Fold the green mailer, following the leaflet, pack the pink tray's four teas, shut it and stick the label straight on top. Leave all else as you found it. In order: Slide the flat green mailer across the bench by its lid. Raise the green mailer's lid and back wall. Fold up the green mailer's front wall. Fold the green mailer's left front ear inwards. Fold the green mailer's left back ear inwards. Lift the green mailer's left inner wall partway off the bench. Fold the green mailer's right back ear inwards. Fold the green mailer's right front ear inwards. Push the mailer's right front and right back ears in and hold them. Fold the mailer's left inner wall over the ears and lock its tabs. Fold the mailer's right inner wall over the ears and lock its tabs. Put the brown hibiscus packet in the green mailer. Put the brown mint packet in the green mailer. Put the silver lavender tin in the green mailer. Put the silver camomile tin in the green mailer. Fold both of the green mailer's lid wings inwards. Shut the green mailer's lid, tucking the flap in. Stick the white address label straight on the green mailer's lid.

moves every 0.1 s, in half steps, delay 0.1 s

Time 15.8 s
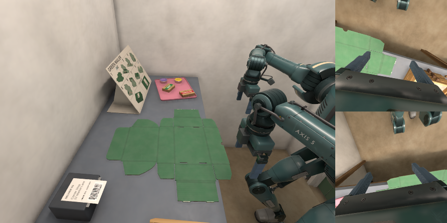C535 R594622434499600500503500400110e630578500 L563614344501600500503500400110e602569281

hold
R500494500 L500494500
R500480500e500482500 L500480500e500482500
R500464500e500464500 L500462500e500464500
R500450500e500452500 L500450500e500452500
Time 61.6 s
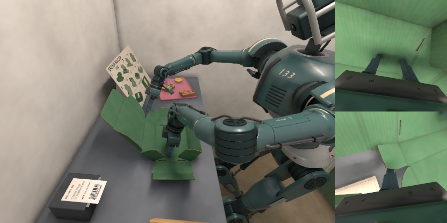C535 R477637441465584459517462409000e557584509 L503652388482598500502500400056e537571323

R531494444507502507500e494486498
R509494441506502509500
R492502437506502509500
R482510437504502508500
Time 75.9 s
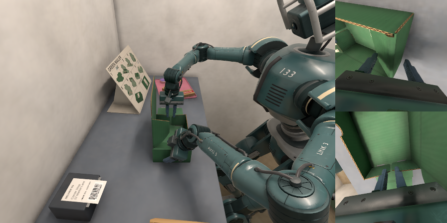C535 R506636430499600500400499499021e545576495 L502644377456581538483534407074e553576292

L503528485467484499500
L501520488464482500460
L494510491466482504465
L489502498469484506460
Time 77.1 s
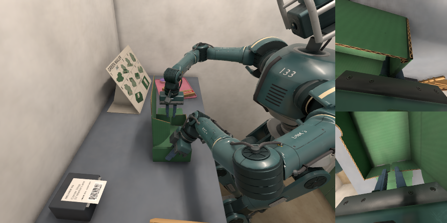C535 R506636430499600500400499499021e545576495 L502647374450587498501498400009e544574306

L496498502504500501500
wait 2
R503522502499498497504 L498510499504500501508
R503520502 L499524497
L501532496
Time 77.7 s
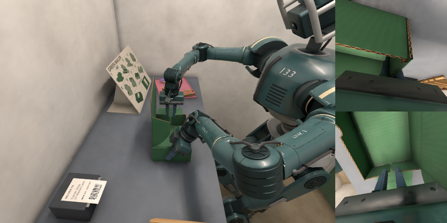C535 R506636430499600500400499499022e545576495 L502647374450587498501499400009e544574305

R504520505 L503536495500500500508
R502520504502500497500 L505546493e502518501
L504550491
L504548491
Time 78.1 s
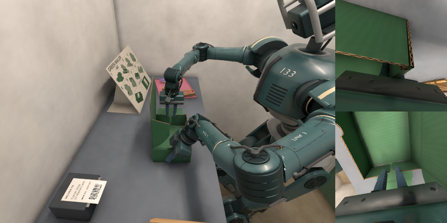C535 R506636430499600500400499498023e545576495 L502650374450586500500500400010e544576305

hold
hold
hold
hold
L497522493499500504510
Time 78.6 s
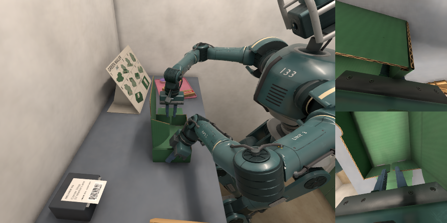C535 R506636430498600500400498498023e545576495 L502650374451587500501500400010e544576305

L493504495499500504516
L493494495
L495490497
L504484498
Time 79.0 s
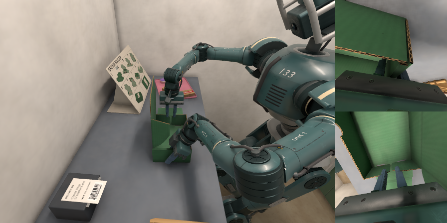C535 R506636430499600500400499498023e545576495 L502649373450587500501500400026e545575304

L510474500500500500500
L521456502499500497500e501468496
L529440503499500494500
L533434501500500493500
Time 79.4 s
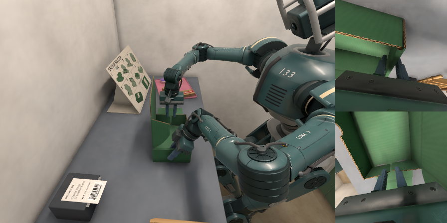C535 R506636430499600500400499498023e545576495 L506640373451587500501500400026e545570303

R503514502 L532438503500500493534
R503486502 L520458509
R502458504499498497477 L508480520499500497500
R502454511500492500500 L499490538
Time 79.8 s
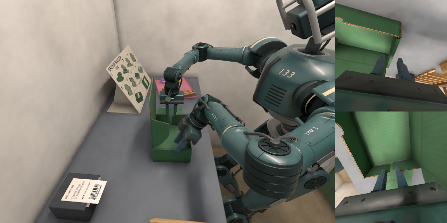C535 R506634430500600500400500498024e545576495 L510630374454589500501500400039e546566302

R503470524503480502500 L496490553499500497500e475490548
R506480545507462505500 L495498564498500492500e471494560
R506476562508448506500 L492508565500500483500e473502564
R509472572509438504500 L492524562501500474500
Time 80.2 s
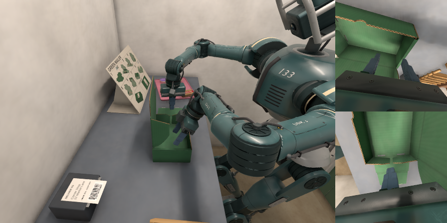C535 R507626439496600504404498474000e549571501 L509630387460592499501500400060e540565314

R509476576511434505500 L488536553501500470500
R506490577511432505500 L487552533499500466500
R503506577511432505500 L488562514499500466500
R498524574513434506500 L490568500501500470500
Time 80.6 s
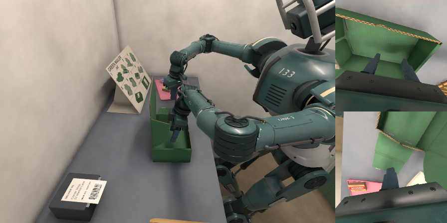C535 R508623453490599508423497437000e556569509 L507637395480598499501499400060e537569323

R494538569513434506500 L492564497502500475500
R493548563511432505500 L495548497500500486500
R494550559511432505500 L496532499
R493552556511432505500 L497526501
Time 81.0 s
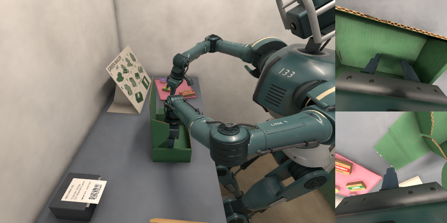C535 R507631467481598509461501408000e565571518 L505649394495600500501500400060e537577326

R492554550510436507500 L499526502e500508507
R494562537507456505500 L499526502e500506507
R500564522503478502500 L499524504
R500554507 L501524503
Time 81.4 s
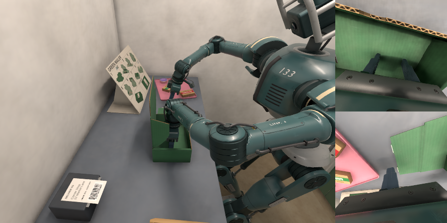C535 R506644476474596507498506400000e573574523 L505653394494600500501500400060e537579328

R498540503
R497528501500500500500
R498522499
R497520501
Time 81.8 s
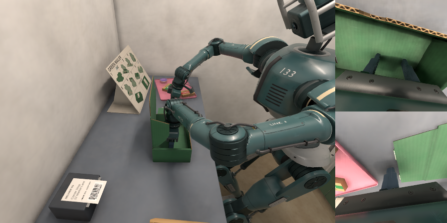C535 R506650476474596507499507400000e573576523 L505653394494600500501500400060e537579328

R497520501
hold
R499514502
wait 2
R495508489e489494495
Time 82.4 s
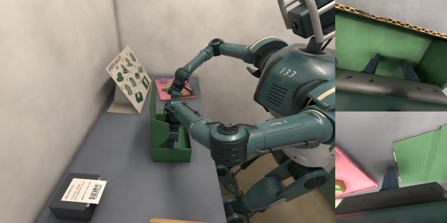C535 R505652476473596507499506400000e573577522 L505653394494600500501500400060e537579328

R492502480
R490502469
R493502471
R497500479
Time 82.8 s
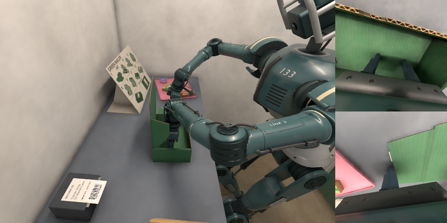C535 R505652473474596508498508400000e570577521 L505653394494600500501500400060e537579328

R496496481
R496492481
R496486481
R496476481
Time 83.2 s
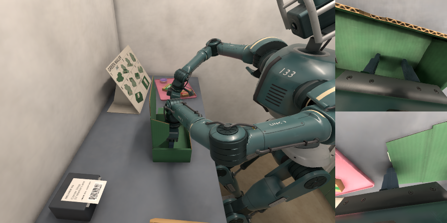C535 R505651473474596509498509400000e569576520 L505653394495600499501499400060e537579328

R497468483
R496460481
R496456478
R496454471
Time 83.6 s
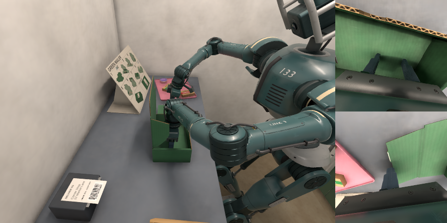C535 R505645472474596508498508400000e569575521 L505653394494600500501500400060e537579328

R495456461
R495464453
R495476453496498502500
R495500472485496504500
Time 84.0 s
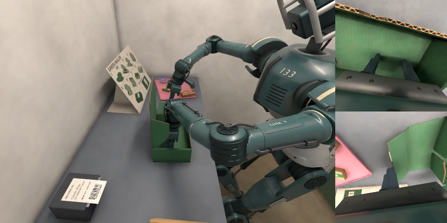C535 R505635464474596507499507400000e566572518 L505653394494600500501500400060e537579328

R496520492473494508500
R497526508466492511500
R497518508467490514500
R494504501472488517500
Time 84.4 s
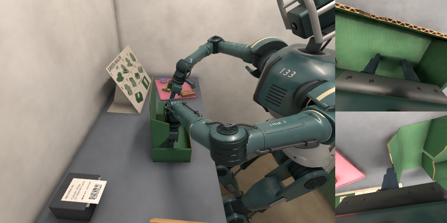C535 R504638463468594489503489401000e575574524 L505653394494600500501500400060e537579328

R491492496476488518500
R486484493478490519500
R485480490478490519515
R486470474478490511500
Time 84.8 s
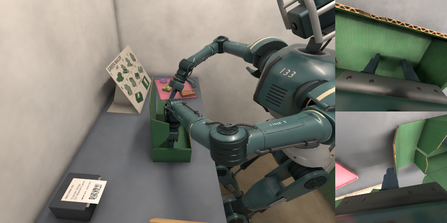C535 R503636462460587472512475404000e581574527 L505653394494600500501500400060e537579328

R490460454479490505529
R492458441487494501500
R493464439496498499526
R492474437
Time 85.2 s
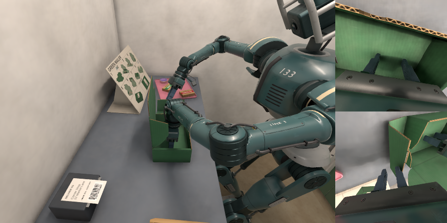C535 R502627453457580458520463409032e579574526 L505653394494600500501500400060e537579328

R493484435500500500523e454496476
R493496435e455496477
R494506438498500499516
R493516449
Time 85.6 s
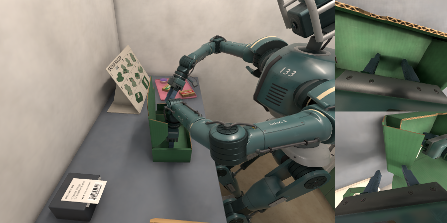C535 R501624439457580458520463409064e570574521 L505653394494600500501500400060e537579328

R493522461500500500503
R495532468
R496542466
R496548473
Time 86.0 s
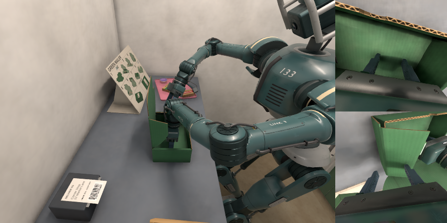C535 R500628431457580458520463409072e564577517 L505653394494600500501500400060e537579328

R497548483
R499548494
R498548499501500498492
R501546506506502499500
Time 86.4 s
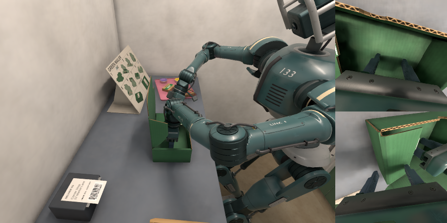C535 R500636427457580458520463409072e563580515 L505653394494600500501500400060e537579328

R500540510513504499481
R503534514520510499500
R503530514527514499481
R503524514533516498500
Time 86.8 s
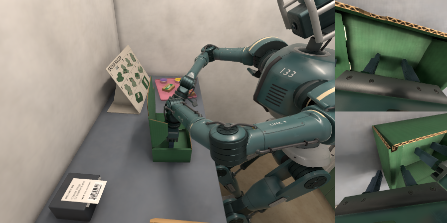C535 R501645429455583468515472405046e560584512 L505653394494600500501500400060e537579328

R501518513534518499482
R494508508534518504500
R489506512530518506471
R488504514521512505500
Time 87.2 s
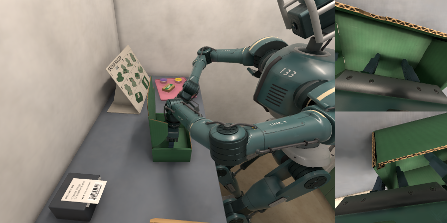C535 R502646430451587493504494400026e553584503 L505653395494600500501500400060e537579328

R489504512
R491502506 L502524501501502498500
R493498500 L502524501
R493496500
